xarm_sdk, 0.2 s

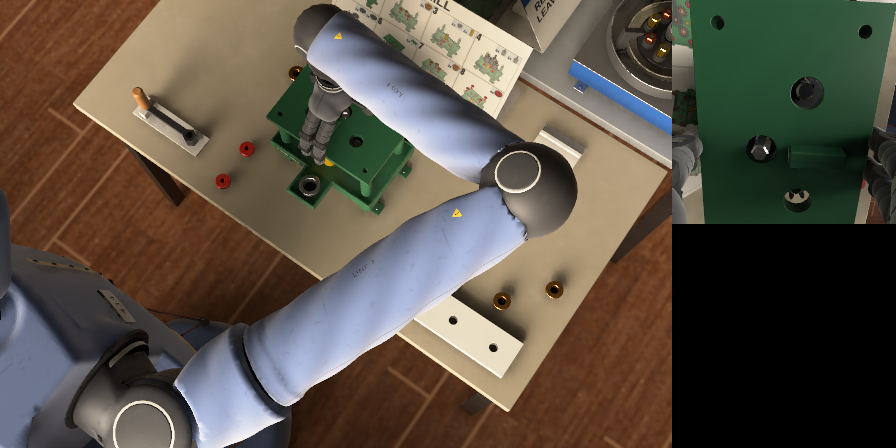R 677 -66 977, 0 0 -100, -100 0 0, 145, tips 0 -85 178, 15 83 179, -15 83 179. Base. Camera 196 -504 2509, 19 20 -96, 59 -81 -5
arm.set_servo_cartesian([676.7, -66.1, 976.7, -179.7, 0.1, -90.1])
arm.set_gripper_position(808)
arm.move_thumb(0.0, -84.6, 177.8)
arm.move_index(15.2, 82.8, 179.2)
arm.move_middle(-15.2, 82.6, 178.5)
base.move(0.0, 0.0, 0.0)

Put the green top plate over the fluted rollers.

arm.set_servo_cartesian([676.4, -66.9, 970.3, -179.7, 0.1, -90.1])
arm.set_gripper_position(724)
arm.move_thumb(0.0, -59.3, 182.8)
arm.move_index(15.2, 63.3, 183.2)
arm.move_middle(-15.2, 61.4, 182.4)
